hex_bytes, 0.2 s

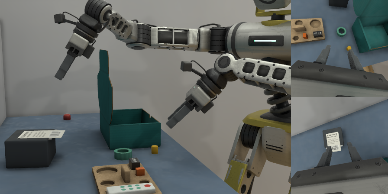R -239 93 991, -52 85 -7, -13 0 99, 47. L 74 216 940, -70 71 10, 14 0 99, 53. Base. Camera 329, 0 16 99, 100 0 0

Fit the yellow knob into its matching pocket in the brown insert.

80981C8028008008008C47FD815814800800800858800800800
